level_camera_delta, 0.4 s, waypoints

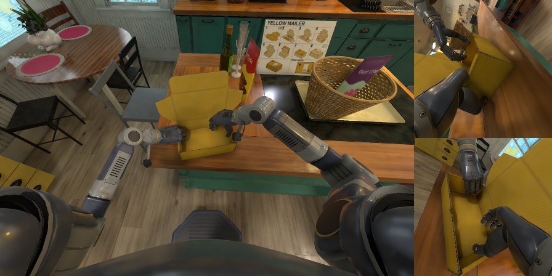R 60 538 380, 0 100 9, -87 -4 50, 56, tips 15 11 124, 21 82 125, 4 82 125, -13 83 122, -27 85 109. L -133 603 381, 12 87 48, -98 18 -9, 3, tips 12 -37 121, 21 -55 123, 5 -55 126, -12 -57 121, -28 -58 109. Base. Head 0 57. Camera 626, 0 84 54, 100 0 0

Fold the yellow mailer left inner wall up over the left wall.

R509453503501498501501t500500500i500500500m500500500r500501500l500501500 L500481501501500499497t505478491i499510496m500511494r500503499l501502499 B500500500 E500499
